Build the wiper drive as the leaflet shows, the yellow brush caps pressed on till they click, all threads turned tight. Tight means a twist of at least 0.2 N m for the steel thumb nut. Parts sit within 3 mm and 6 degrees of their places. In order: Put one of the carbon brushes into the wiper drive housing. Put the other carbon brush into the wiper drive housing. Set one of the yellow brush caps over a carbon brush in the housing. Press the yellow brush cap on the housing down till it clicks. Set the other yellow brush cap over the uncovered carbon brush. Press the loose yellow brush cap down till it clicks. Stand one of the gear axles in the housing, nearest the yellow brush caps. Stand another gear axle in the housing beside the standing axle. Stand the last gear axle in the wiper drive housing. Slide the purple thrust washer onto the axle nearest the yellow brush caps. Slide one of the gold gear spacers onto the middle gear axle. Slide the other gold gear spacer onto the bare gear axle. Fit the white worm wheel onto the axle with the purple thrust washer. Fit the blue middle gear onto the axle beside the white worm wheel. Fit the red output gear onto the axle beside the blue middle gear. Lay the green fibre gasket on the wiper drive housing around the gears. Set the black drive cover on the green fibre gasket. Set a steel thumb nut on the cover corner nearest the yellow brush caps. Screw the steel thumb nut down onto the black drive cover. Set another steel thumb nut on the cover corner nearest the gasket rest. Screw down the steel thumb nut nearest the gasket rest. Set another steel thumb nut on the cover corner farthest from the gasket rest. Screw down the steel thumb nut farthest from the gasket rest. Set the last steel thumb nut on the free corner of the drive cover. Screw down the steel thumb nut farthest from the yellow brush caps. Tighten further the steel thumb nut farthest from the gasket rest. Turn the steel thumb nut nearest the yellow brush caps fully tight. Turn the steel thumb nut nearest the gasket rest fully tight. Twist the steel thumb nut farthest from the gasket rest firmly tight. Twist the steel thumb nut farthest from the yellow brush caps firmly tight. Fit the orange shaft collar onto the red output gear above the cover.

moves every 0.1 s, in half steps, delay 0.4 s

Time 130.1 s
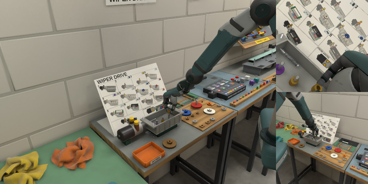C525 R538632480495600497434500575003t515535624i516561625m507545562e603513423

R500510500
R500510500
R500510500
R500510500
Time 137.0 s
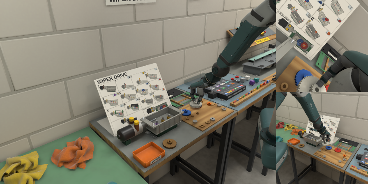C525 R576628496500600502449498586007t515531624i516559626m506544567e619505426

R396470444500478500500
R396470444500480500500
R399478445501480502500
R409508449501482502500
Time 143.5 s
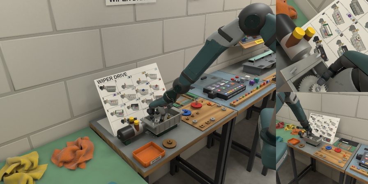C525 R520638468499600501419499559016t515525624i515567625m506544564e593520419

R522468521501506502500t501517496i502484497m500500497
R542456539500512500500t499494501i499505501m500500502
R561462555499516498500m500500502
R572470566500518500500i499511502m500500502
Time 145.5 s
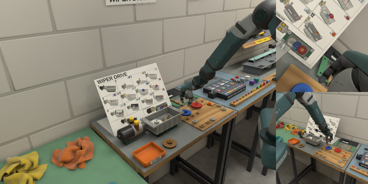C525 R565639508499600501448499586020t515523625i515571625m507543574e613519437

hold
R500512500
R500524500t501507500i500496501
R500530500
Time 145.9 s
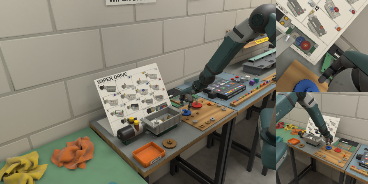C525 R565643508499600501448499586020t515523625i515571625m507543574e612521439

R500526500t500507500i500495500
R500516500t500506500i500493500
Ri500493500
Rt500505500i500493500
Rt500504498i501495498
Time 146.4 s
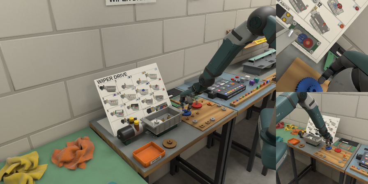C525 R565647508499600500448499586014t515527625i515569626m507543574e612524440

Rt501510496i502490496m500500498
Rt501516494i502485494m500500497
R500494500t501517495i502484495m500500497
R500464500i502485495m500500497
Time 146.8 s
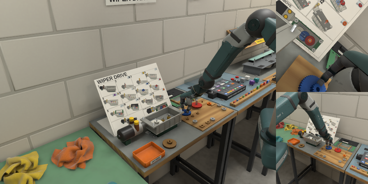C525 R565649508499600501448499586007t515531625i515563627m507543574e611525441

R499432498t502516495m500500497
R488408487503496500500m500500497
R473406470500492500500
R451424452500488500500m500500497
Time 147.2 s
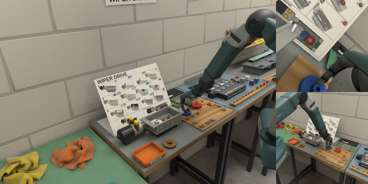C525 R565649508499600501448499586005t515532624i515562625m507543571e611525441

R433446437500484500500
R423464427499480498500
R420472422499480498500m500500497
R419476421500480500500
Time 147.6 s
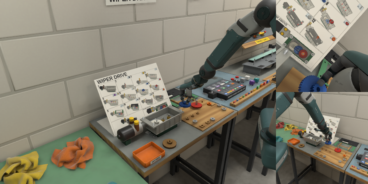C525 R563632506499600501446498584005t515533624i515562625m507544568e614514433

R416478420500480500500
R419492421500480500500t503516495m500501499
R425508426500482500500
R449538450500488500500
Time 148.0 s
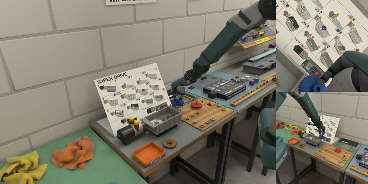C525 R548623492499600501435499576005t515533624i515562625m507544565e610508424

R475560476
R493548493
R498518497500500500500
R500500497
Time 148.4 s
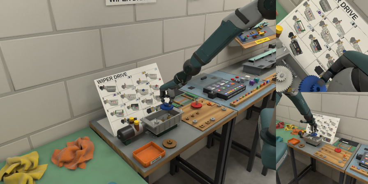C525 R534621478499600501426499567006t515533624i515562625m507544563e604508418

hold
hold
R500502500
R500506500
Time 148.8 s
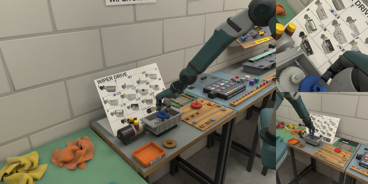C525 R529630474499600500423499564006t515533624i515562625m507545563e600513419

R500508500
R500510500
R500510500
R502510499
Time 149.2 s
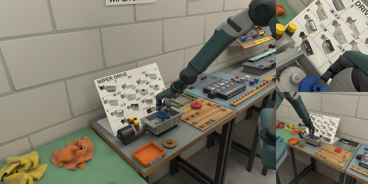C525 R529630473499600500423499564006t515533624i515562625m507545563e600513419

R502510499
R500510500
R500510500
R500510500
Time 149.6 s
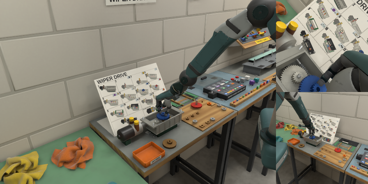C525 R529632473499600500423499564006t515533624i515562625m507545563e599514420

R500510500
R500508500
R500506500
hold
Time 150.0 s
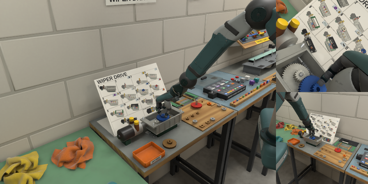C525 R529634473499600500423499564006t515533624i515562625m507545563e598515421

hold
Rt501508498i501492498
Rt500499500i500499500
Rt500498500i500502500
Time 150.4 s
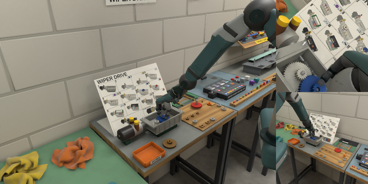C525 R529636473499600500423499564006t515533624i515562625m507545563e598516421

Rt500496500i500504500
Rt500495500i500506500m500500502
Rt501494500i500506500m500499505
Rm500500506
Rt500496500m499500506
Ri500502500m499500506
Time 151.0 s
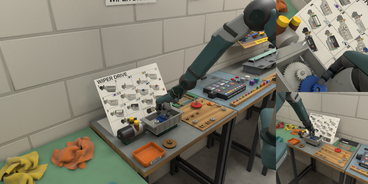C525 R529636473499600501423499564010t515530624i515564625m507545563e598516421

R500500500m500499504
R503482500t500502500i500498500m500500503
R505448504500502500500t500508499i500492499m500500499
R521436519501506502500t501514497i501486497m500500497
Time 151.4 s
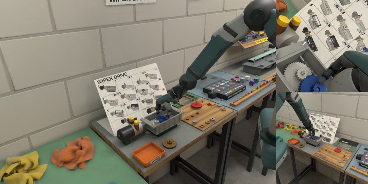C525 R529636473499600500423499564017t515525624i515569625m507544569e598516421

R551454544500512500500t501515496i502485496
R573484564500518500500t500499500i500501500m500500502
R578502575500520500500t499492503i499509503m500500502
R580512573500520500500t499490503m500500502
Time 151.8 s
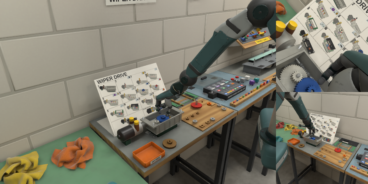C525 R530630474499600501424499565011t515529624i516565625m506544572e599514420

R582516574500520500500i499504501m500500502
R584516575500520500500
R584516575501520502500
R584516575503520500500
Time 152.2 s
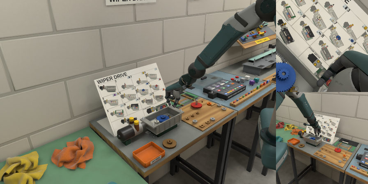C525 R544627487499600501433499574008t515531624i516564625m506543573e607510423

R584516573502520499500
R584514575500520500500
R584514575500520500500
R579514569502518499500
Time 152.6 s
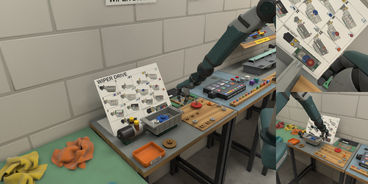C525 R560630502498600501444498583012t515528624i515565625m506543574e613512430

R571512562503514500500
R551510544503510500500
R526504523
R509500506500502500500
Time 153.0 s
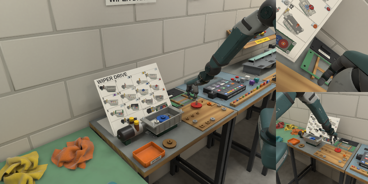C525 R577633517499600501457498590012t515528624i515565625m506543574e619516438

R503498500
hold
R503508500
R503522500
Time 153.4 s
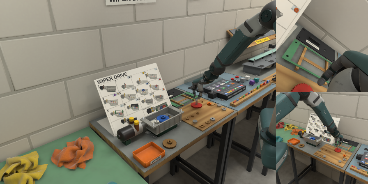C525 R585635524499600503462497593012t515528624i515565625m506543574e623519442

R503532500t500505500i500496500
R501536502
R500526500t500505500i500495500
R500512500499498498500t500505500i501495500
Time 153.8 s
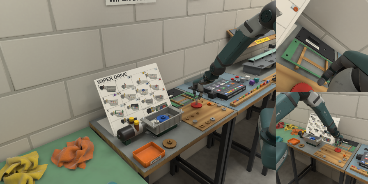C525 R585635525499600502463497593012t515528624i515565625m506543574e623519442

Rt500504500i501495500
R502500499500500500500t500504500i501495500
Rt500502499i500498499
Rt501507497i501493497m500500498
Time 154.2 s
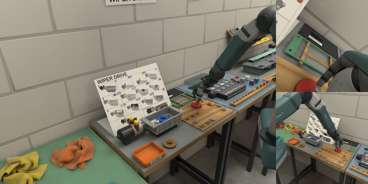C525 R586642525499600502463497593005t515533624i515561625m506543574e622523445

Rt501512496i502489496m500500497
R496484498t501513496i502488496m500500497
R493456493500498500500m500500497
R478440479500494500500m500500497
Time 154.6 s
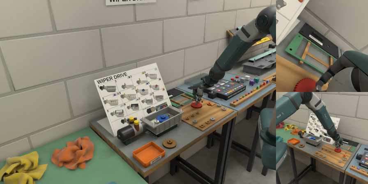C525 R586642525499600502462498593002t515535625i516558626m506543574e622523445

R454442457500488500500m500500497
R435456441500484500500m500500497
R428464434500484500500
R427468432500482500500m500500497
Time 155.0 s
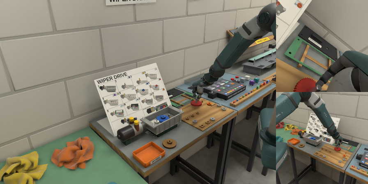C525 R585637524499600502462498592000t515536624i516558625m506544571e622521443

R425470430500482500500
R425472430500482500500m500500497
R425472430498482501500
R424470429498482501500
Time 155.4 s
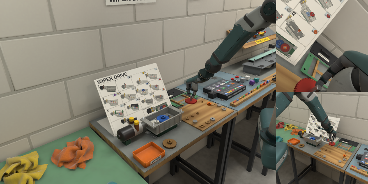C525 R572628512499600502452497588000t515536624i516558625m507544567e619513435

R424470429500482500500m500501498
R424474429500480500500
R423482427499480498500
R435502441498484501500
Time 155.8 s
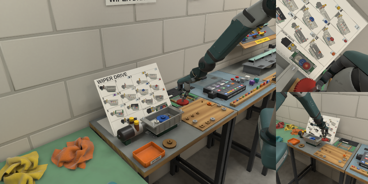C525 R557622498499600502440497580000t515536624i516558625m507544564e615508427

R459532463498490501500
R480540482
R493524493
hold
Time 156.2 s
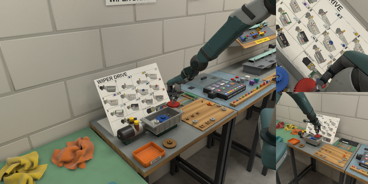C525 R542617483499600502430498571000t515536624i516558625m507545563e611505419

hold
hold
R500502500
R500504500501500502500
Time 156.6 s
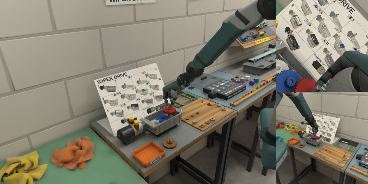C525 R538623480498600502428498569000t515536624i516558625m507545563e606508420

R500508500
R500510500501500502500
R500510500
R502508499
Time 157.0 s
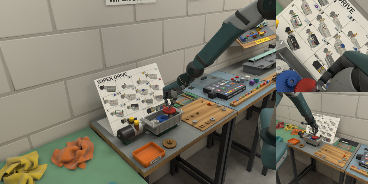C525 R538624480498600502428498569000t515536624i516558625m507545563e606508420

R502508499
R501510502t502511496
R501510502
R500510500
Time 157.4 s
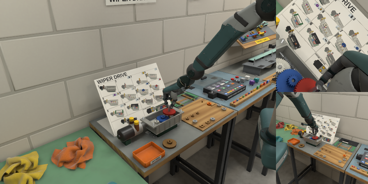C525 R538626480497600502428497569000t515536624i516558625m507545563e605509420

R502510499
R500510500
R500508500
hold
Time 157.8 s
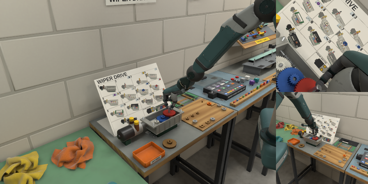C525 R538628480497600502428496569000t516536624i516558625m507545563e605510421

hold
hold
Rt502509498i501491497
Rt500503499i500497499
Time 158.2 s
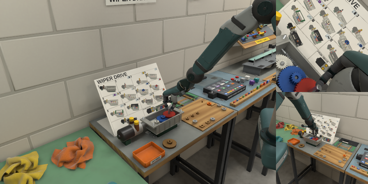C525 R538630480497600502428496569000t516536624i516558625m507545563e604511422

Rt500499500i500501500
Rt500497500i500503500
Rt500496500i500504500
hold
Rm500500502
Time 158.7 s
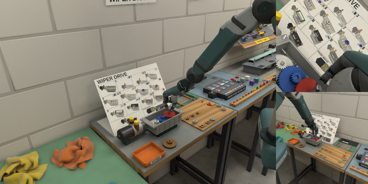C525 R538630480497600502428496569001t516535624i516558625m507545563e604511422

Ri499502500m500497504
Rt500499500m500499507
R500498500m500500504
R500494500m500500503
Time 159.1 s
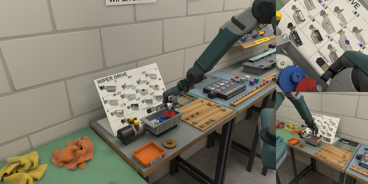C525 R538630480497600502428497569007t515532624i516562625m507545563e604511422

R502474499m500500502
R504454499
R515444497499502498500m500500502
R525450497m500500502
